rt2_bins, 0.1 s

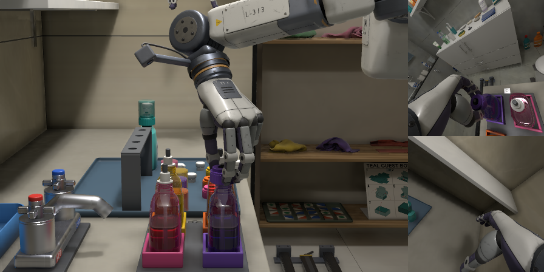R 569 -258 393, 0 0 -100, 100 0 0, 96, tips 15 -12 123, 21 106 124, 4 106 125, -13 107 122, -28 104 102. L 370 567 142, 0 0 -100, 64 -77 0, 30, tips 14 -23 124, 24 -68 125, 5 -68 125, -11 -43 56, -22 -41 51. Base. Camera 244 1483 377, 16 -97 -19, -99 -17 0

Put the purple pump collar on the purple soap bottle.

0 128 128 128 128 128 128 0 128 128 128 128 128 128 128 128 128 128 128 128 128 128 128 128 128 128 128 128 128 214 128 128 128 128 128 128 128 128 128 128 128 128 128 128 128 128 128 128
